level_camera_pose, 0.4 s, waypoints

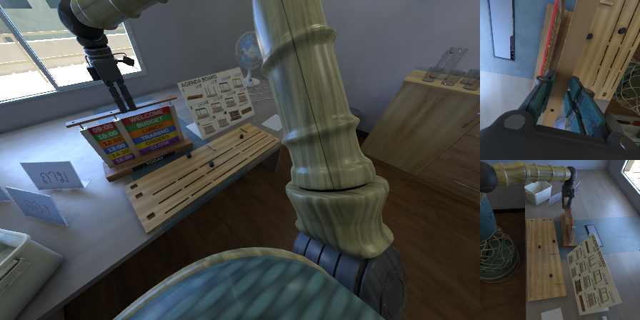R -411 257 554, 0 100 0, 61 0 -79, 27. Camera 545, 0 69 72, 100 0 0
R397564388500600500561500421027

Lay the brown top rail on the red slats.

R392562395502600501561500421000
